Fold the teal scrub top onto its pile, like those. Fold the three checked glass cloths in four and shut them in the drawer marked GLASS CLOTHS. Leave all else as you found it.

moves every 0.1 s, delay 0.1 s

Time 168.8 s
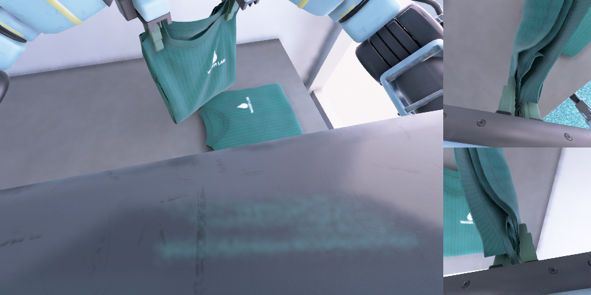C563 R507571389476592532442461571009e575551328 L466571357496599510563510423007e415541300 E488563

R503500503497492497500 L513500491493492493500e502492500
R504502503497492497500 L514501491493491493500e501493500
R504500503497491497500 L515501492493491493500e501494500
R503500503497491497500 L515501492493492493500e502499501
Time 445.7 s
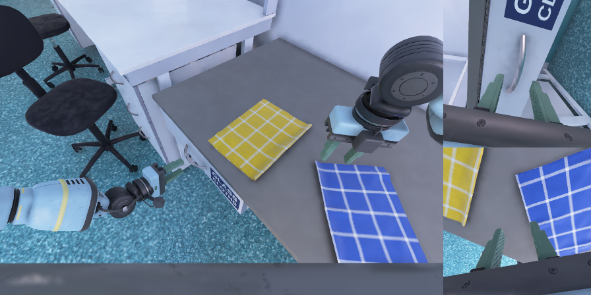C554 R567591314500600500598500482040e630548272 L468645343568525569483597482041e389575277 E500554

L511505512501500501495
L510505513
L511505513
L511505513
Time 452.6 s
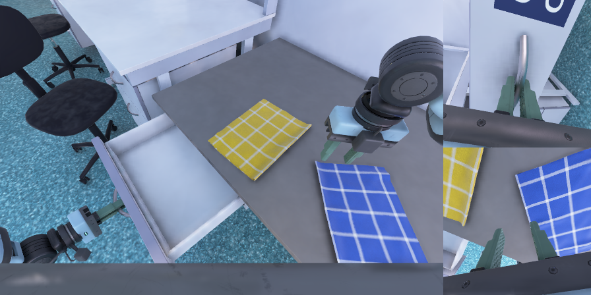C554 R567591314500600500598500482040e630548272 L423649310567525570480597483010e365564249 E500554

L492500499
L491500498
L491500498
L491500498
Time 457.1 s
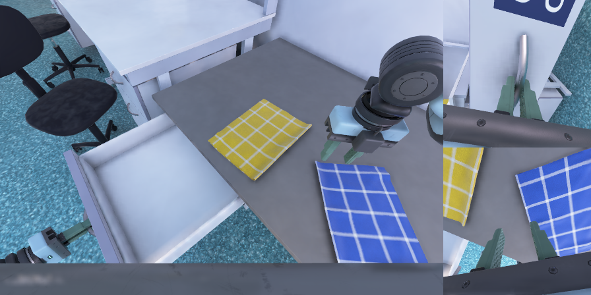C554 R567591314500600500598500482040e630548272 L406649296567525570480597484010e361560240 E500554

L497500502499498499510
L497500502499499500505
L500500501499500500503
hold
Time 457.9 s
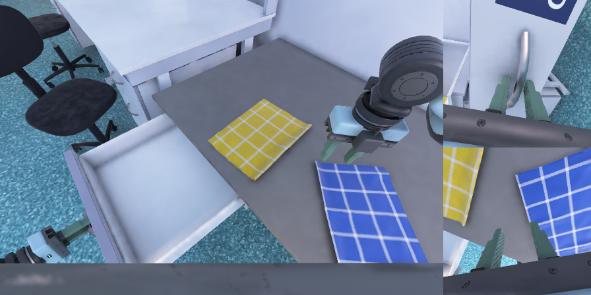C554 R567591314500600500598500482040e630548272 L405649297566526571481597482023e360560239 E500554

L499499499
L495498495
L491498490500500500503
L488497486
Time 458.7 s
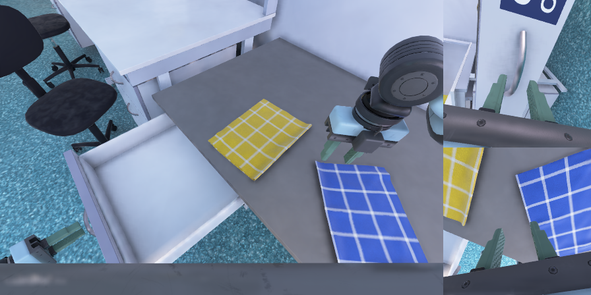C554 R567591314500600500599500484040e630548273 L399646290565529571480596480036e358554233 E500554

R491502504500489500500 L495475498491499508500
R488503505500489500500 L496468498490498508500
R486504507500489500500 L496465498490498507503
R484504508500488500500 L496464498490499507500
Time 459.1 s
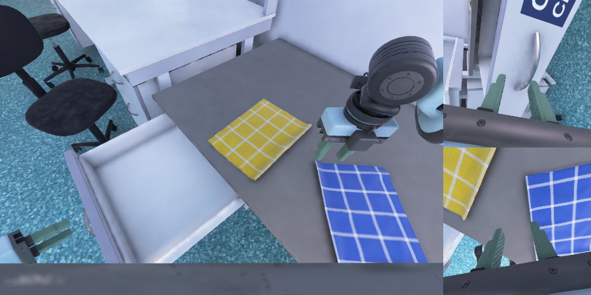C554 R562592316500600500600500500040e626550277 L397634289559545567471589466039e355538218 E500554

R484504508500488500500 L496467499490499508500
R485504507500489500500 L497472499490498508500e505466488
R487504506500489500500 L499477500491498507500e505466502
R488503506501489500500 L502480501492498506500e505467508
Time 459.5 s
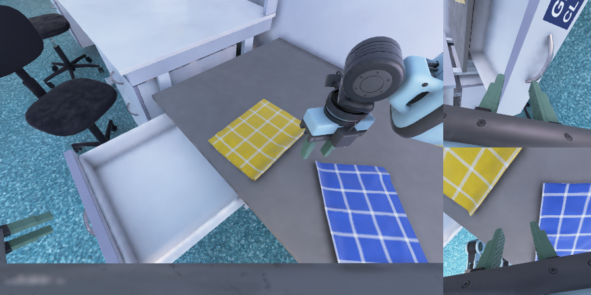C554 R556594319500600500598500518040e621551282 L396620288551561560461579452039e357522211 E500554

R488503507501489500500 L505481503492499506503e506469514
R487504506500489500500 L508482505492499506500e507469518
R487504506500489500503 L512483507493498506500e509469523
R488503506500489500500 L515483509493499506500e511468528
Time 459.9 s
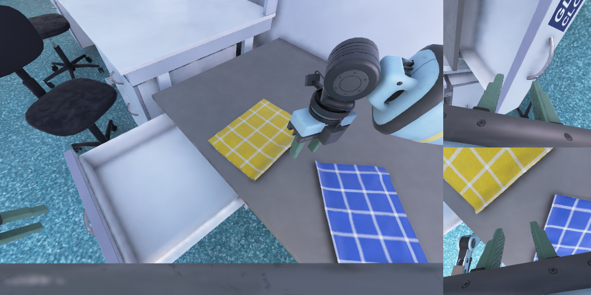C554 R551595322500600500595500532040e617552285 L398613289545572554456570443042e360512216 E500554

R488503506500489500500 L518483510492499506500e514468531
R488503506500489500500 L521484511492499506500
R488504506500488500500 L524485512492499506500
R488503506500488501500 L526486514493499506500e521475536
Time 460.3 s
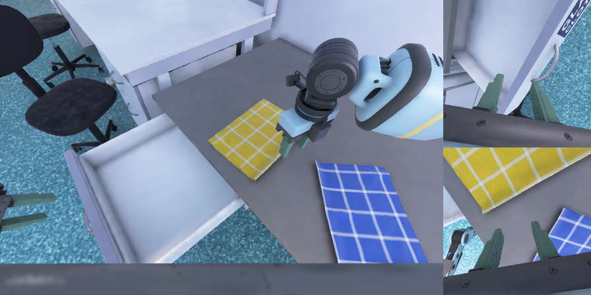C554 R546596324500600500588500548043e612552289 L406606293536582545451558435042e366497230 E500554

R487503506500489501500 L529486516493498505500e524477537
R487503505500489500500 L531487517492498505500e530477541
R489503505501490500500 L532489517493499506500
R491503505501491500500 L528492515494500505500
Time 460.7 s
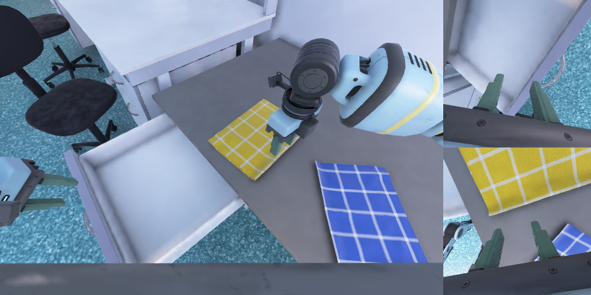C554 R539598327500600500576500564043e606553293 L420600300526590534448543426042e381484252 E500554

R492502504500493500500 L524494513495499503500
R492502503500494500500 L523495513496499503500e524492521
R491502504500492500500 L528495515495499504500e512503518
R489503505500490500500 L535495519494499505500e508511524
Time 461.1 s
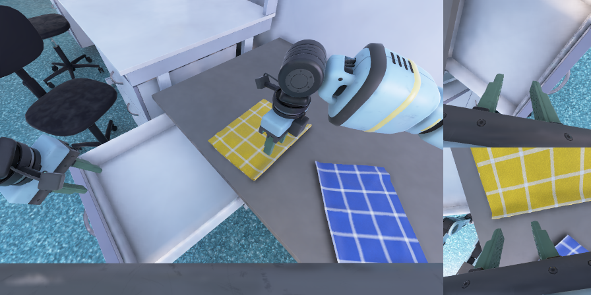C554 R536599329500600500569500573043e603553295 L431597306520594527446534423042e393480263 E500554

R488503506500489500500 L542496522493499506500e507519531
R488504507500489500500 L544497524492499506500e506528535
R491503504500492500500 L532498517494499503500e504524526
L513499506e500510510
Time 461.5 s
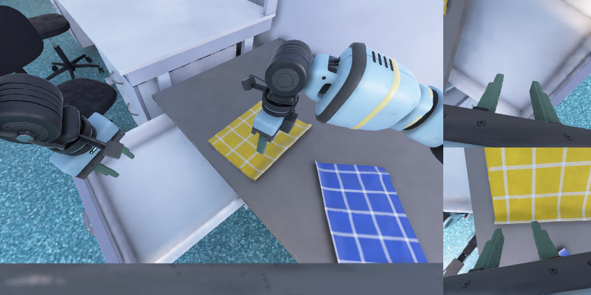C554 R531601331500600500556500583043e598553297 L449596315511598516445520419042e396490276 E500554

Le499502501
hold
hold
hold
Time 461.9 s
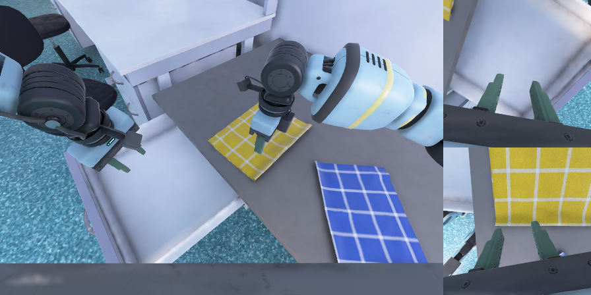C554 R530601331500600500555500583043e598554297 L451596316511598516445519419042e396491277 E500554

B501501497
R500499500 B507503486
B517507469
L500501503 B526511453
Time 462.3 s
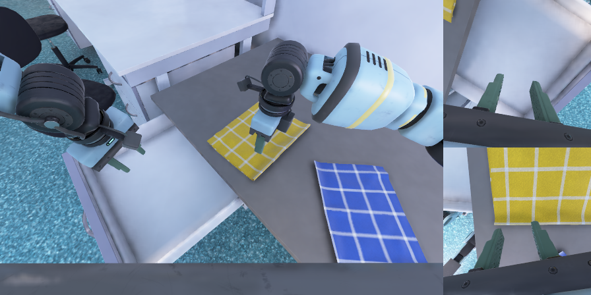C554 R530600332500600500555500583043e599554298 L451595316511598516445520419042e396491281 E500554

B531514444
B531513445
B526511453
R501500499 B516507469
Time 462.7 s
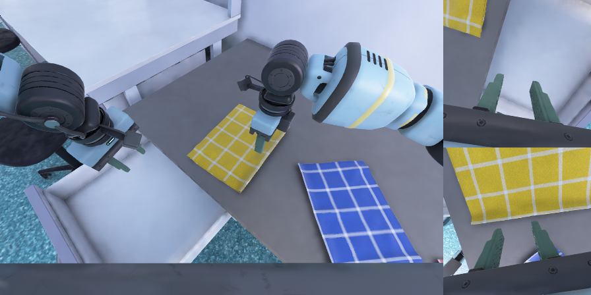C554 R531601331500600500555500583043e599553296 L451596316511598516445519419042e397490279 E500554

L501499498 B506503488
hold
hold
hold
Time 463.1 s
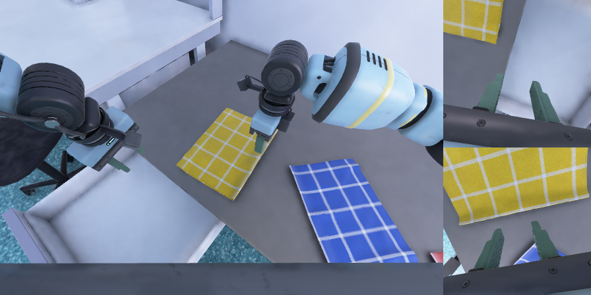C554 R530601332500600500555500583043e598554297 L451596316511598516445519419042e396490277 E500554

hold
hold
hold
hold
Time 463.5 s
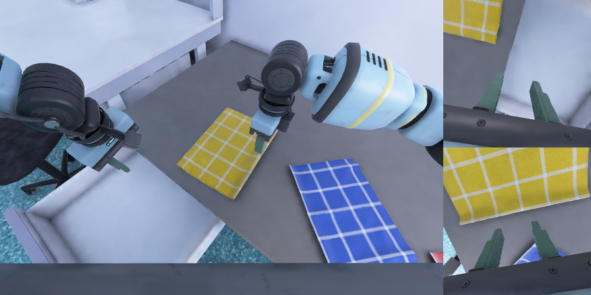C554 R530601332500600500555500583043e598554297 L451596316511598516445519419042e396490276 E500554

hold
L499500500
L498499500500499499500
L497498500499498498500
L496498500499498497500e494500495
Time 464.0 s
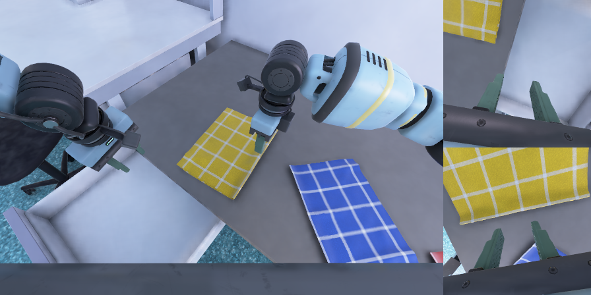C554 R530601332500600500555500583043e598554297 L450595316512598516446520418042e395491276 E500554

L495497501499498497500e494499494
L494496500498498496500e491500492
L492495500498497495500e488501490
L492494501499496494500e487502489
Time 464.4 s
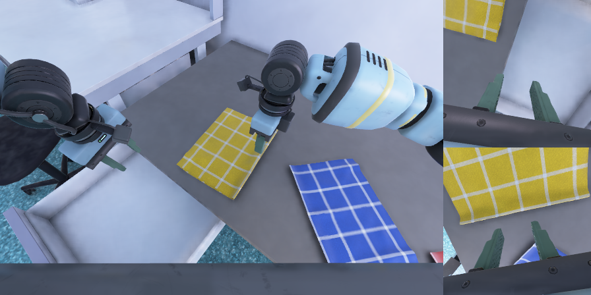C554 R530601332500600500555500583043e598553297 L448594316517598514450521416042e390491272 E500554

L492494502499496493500e486503488
L492494502499495492500e485504486
L492492502499495490500e483505484
L492491502499495489500e482506483
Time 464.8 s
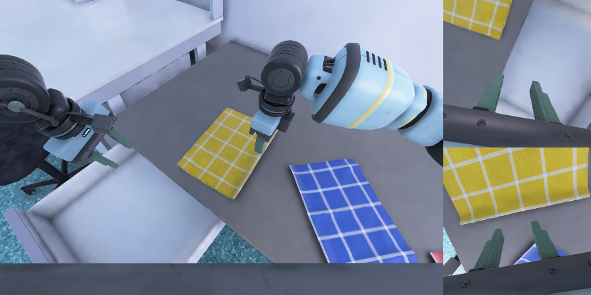C554 R530601331500600500555500583043e598553297 L444591317527595514459525412042e383492266 E500554

L492490504500494488500e481507482
L492490505501494487500e481509481
L491489506502494487500e480511480
L491487507503493486500e480513478
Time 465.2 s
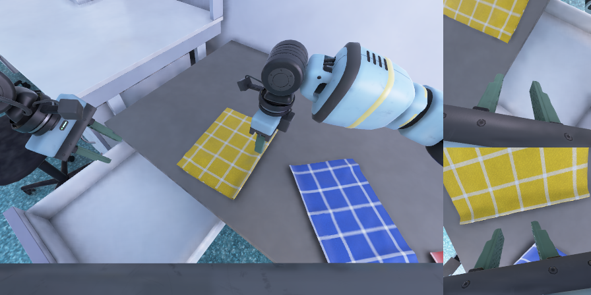C554 R530601331500600500555500583043e598553297 L441586319544588518472532409042e375496257 E500554

L491486509504492484500e480515477
L490486510505492483500e480518477
L488486512506491483500e481520477
L487486513507490483500e482523477
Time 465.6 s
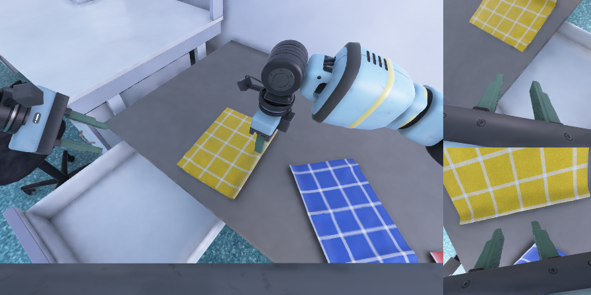C554 R530601332500600500555500583043e598554297 L436580323561574530492543410042e366504247 E500554

L486487514508489483500e483526478
L484487515508489483500e484528478
L482489515508488483500e486531479
L481491516508487483500e488534481
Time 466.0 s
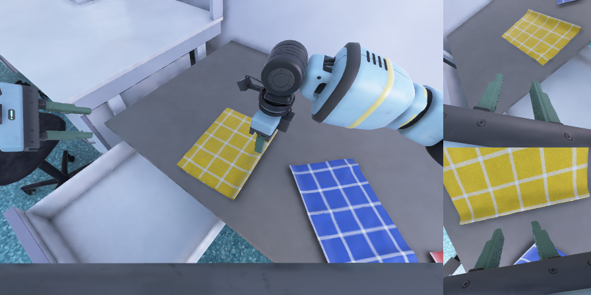C554 R530601332500600500555500583043e598554297 L430575329570555546516550415042e361513240 E500554

L479494516508486483500e490536482
L479498515507486484500e492538483
L480502516506485485500e495541486
L481506516505485485500
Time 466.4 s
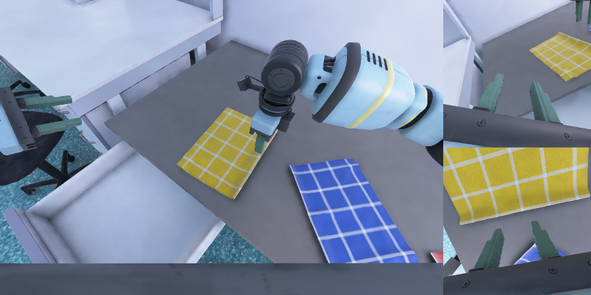C554 R530601331500600500555500583043e598553297 L420572336568528568549551429042e356533231 E500554

L483511516503485486500e500544491
L486515517500484486500e503545495
L490519518497484486500e506544500
L496523518493486487500e508542503
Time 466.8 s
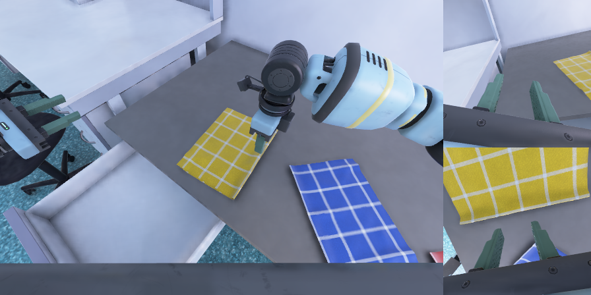C554 R530601332500600500555500583043e598554297 L412578343554513583574539445042e357552228 E500554

L504525519488488487500
L514527518483491487500e514541513
L525526515480496488500e516536518
L535524511479501490500e518532522
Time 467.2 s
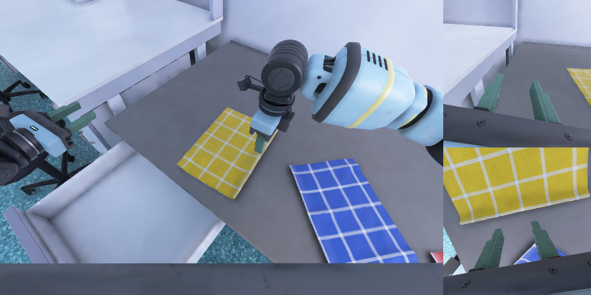C554 R530601331500600500555500583043e598553297 L416589351544521587587512453042e363569234 E500554

L542520506480506493500e518527525
L547517503481510496500e519522529
L551514500483513499500e521519533
L554512499486517503500e524515537
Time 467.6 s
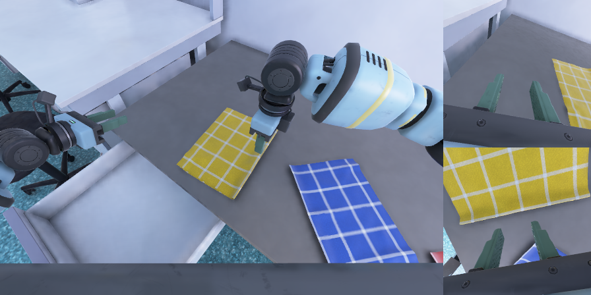C554 R530601332500600500555500583043e598554297 L436598354556540572582488443042e372580247 E500554

L554512499489520507500e527511540
L551509500493522510500
L549509500497523511500
L546508500500523513500
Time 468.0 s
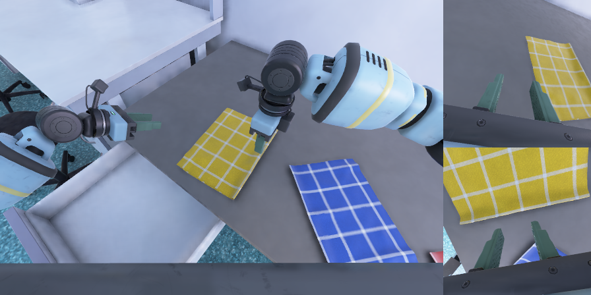C554 R530601332500600500555500583043e598554297 L456602353568554549565486425042e381584260 E500554

L543506499501523514500
L539504499503524514500e528488538
L535503498503524514500e527484535
L531502498504523515500e529482533
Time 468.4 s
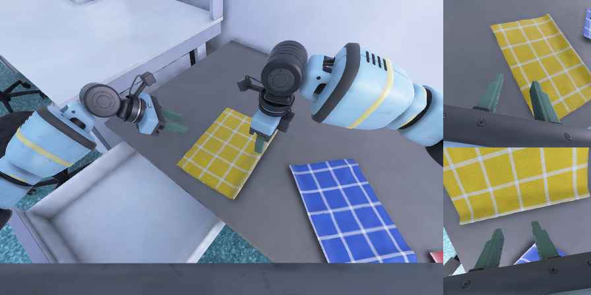C554 R530601331500600500555500583043e598554297 L477605353568570522531500405042e397579281 E500554

L527501498504522515500e529481529
L522501498504521516500e528479527
L516500498504520516500e526478524
L512500500503518515500e525477521
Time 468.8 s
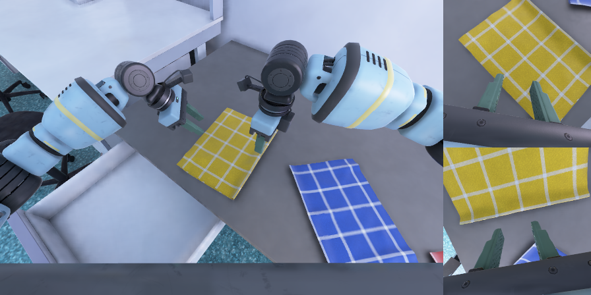C554 R530601332500600500555500583043e598554297 L489605352555583506497509400042e409570293 E500554

L507499501503517515500e523477518
L503499502503515515500e522478515
L500499504503513515500
L498498506503512514500e519479511
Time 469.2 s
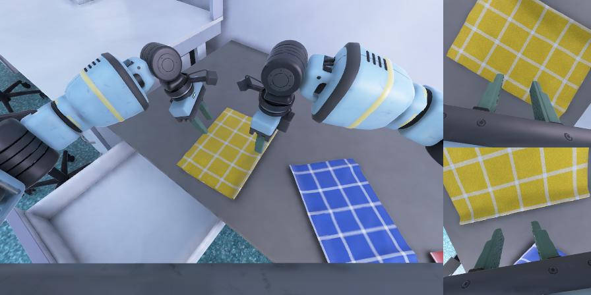C554 R530601332500600500555500583043e598554297 L491605353535594498470509405042e419561300 E500554

L496497506503511513500e516479510
L494496506502509512500e514482507
L493495506502507511500e513484506
L493495506502506510500e511486504
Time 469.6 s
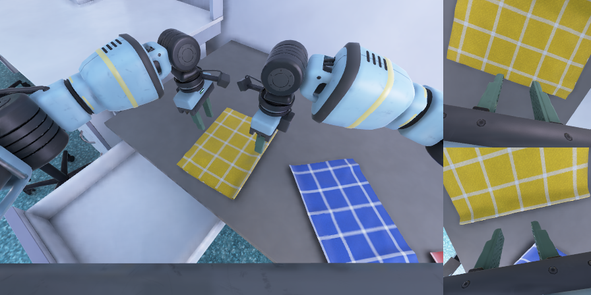C554 R530601332500600500555500583043e598554297 L489604355516599498454505411042e426552303 E500554

L493495505502505509500e510488504
L494496505501504507500e509491503
L495496504501503505500e507492503
L496497503501502504500
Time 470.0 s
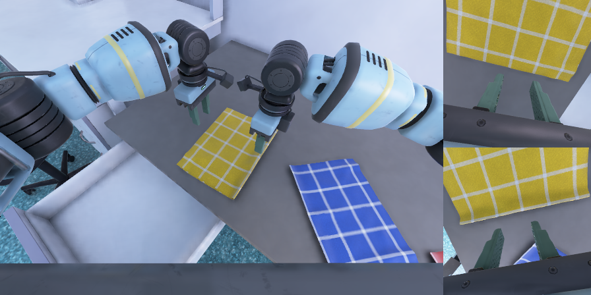C554 R530601332500600500555500583043e598553297 L487602357504600499447501415042e430548304 E500554

L497498502501501503500
L499499501
hold
hold
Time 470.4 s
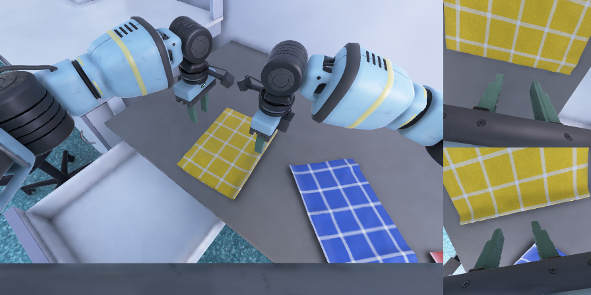C554 R530601332500600500555500583043e598554297 L486601358500600500446500416042e430547305 E500554

hold
R496513503 L507513498499501500500
R492525506 L513525497
R491530507500499500500 L515531497
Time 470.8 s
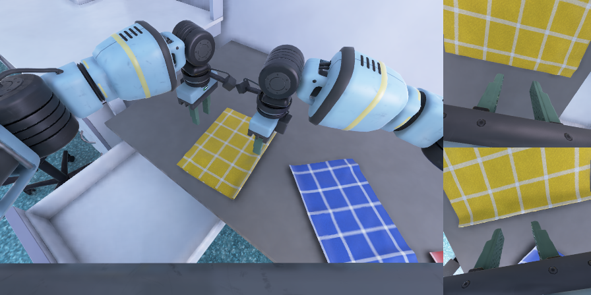C554 R529605332500600500555500583043e597555297 L488605358500600499445499416042e432548305 E500554

R491527507 L514527497
R494517504 L508516498
L503505499
hold
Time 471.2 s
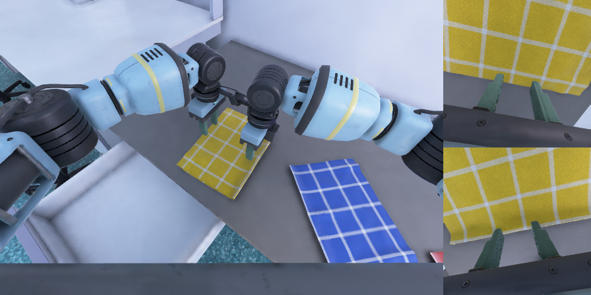C554 R526614335500600500554500584043e593560297 L492614357500600499445499416042e437554304 E500554

hold
hold
hold
R501506501 L500506501
R503512502 L500512502
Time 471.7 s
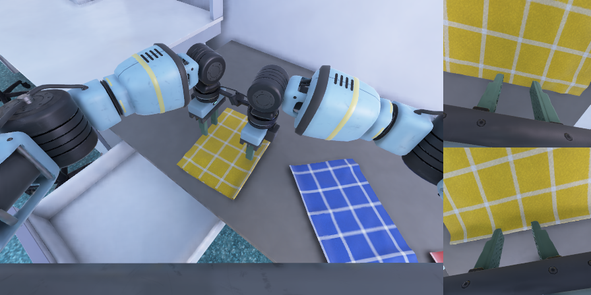C554 R526615335500600500554500584043e593560297 L492615357500600500445500416042e437555304 E500554

R503515502 L500515502
R503514502 L501514502501500500500
R503513503 L501514502
R503512503501500501500 L501513502
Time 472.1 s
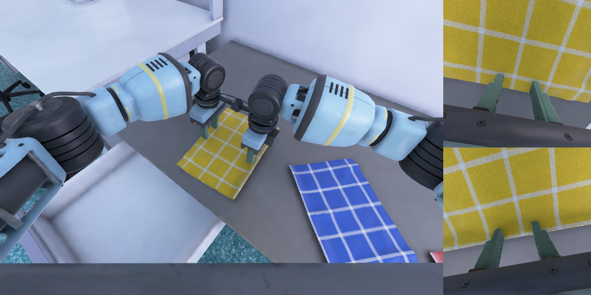C554 R528621336500600500554500584043e593563296 L492621358500600500445500416042e439558303 E500554

R502508501
L500502500
hold
hold
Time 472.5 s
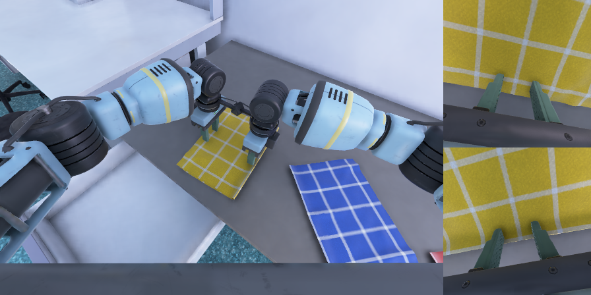C554 R528623336500600500554500584043e594564296 L493623358500600500445500416042e440559303 E500554

R500500500
R500502500 L500501501
R500503500 L500502500
R500503500 L500503500
R500503500 L500504500
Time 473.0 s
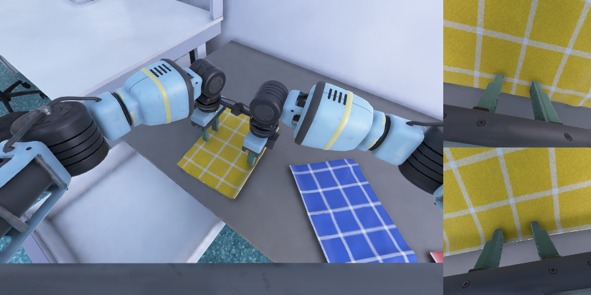C554 R528624336499600501554500584043e593565295 L493624358500600500445500416042e440559303 E500554

R500504500 L500504500
L500503500
hold
L500503500
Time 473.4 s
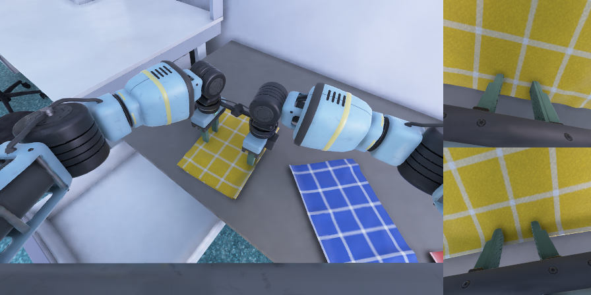C554 R528625337500600501554500584043e593565296 L493625358500600500445500416042e440559303 E500554

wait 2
R500502500499500500494 L500503500500500500496
R500503500
hold
L500504500
hold
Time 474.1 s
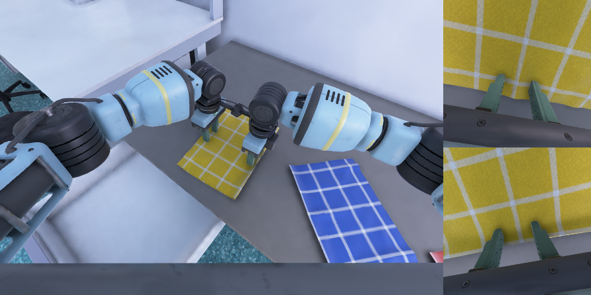C554 R528625337500600500554500584043e593565296 L493625358500600500445500416038e440559303 E500554

R501503500
R501503500
R501503500
R500504500500500500495 L500503500500499500494
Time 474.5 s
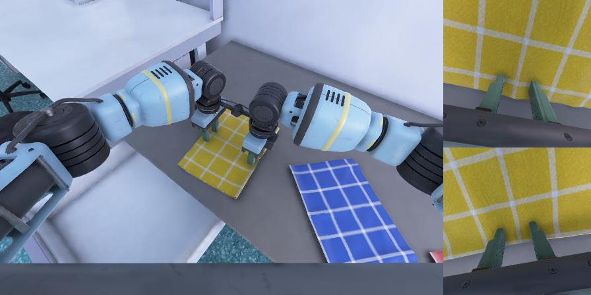C554 R528625337500600500554500584037e593565296 L493625358500600500445500416038e440559303 E500554

hold
L500504500
hold
R501503500500500500494 L500504500500500500494
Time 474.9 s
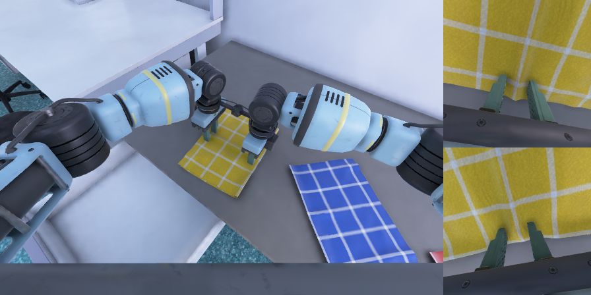C554 R528625336500600500554500584032e593565296 L493625358500600501446500416032e440559303 E500554

hold
hold
L500503500
R500504500499500500494 L500503500499501500494
L500504500
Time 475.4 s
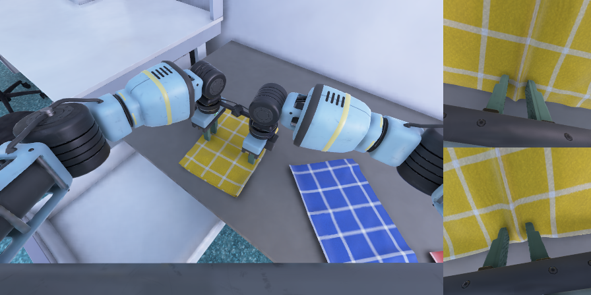C554 R528625336499600501554500584022e593565296 L493625358500600500446500416022e441559303 E500554

R501503500 L500504500500500500500
hold
R500504500500500500494 L500504500500500500494
hold
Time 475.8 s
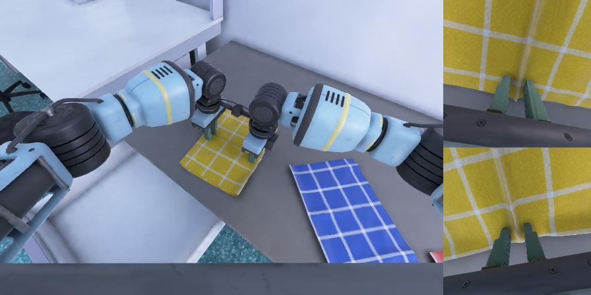C554 R528625337499600500554500584016e593565296 L493625358500600500446500416016e441559303 E500554

R501503500
hold
R501504500500500500494 L500503500500500500494
hold
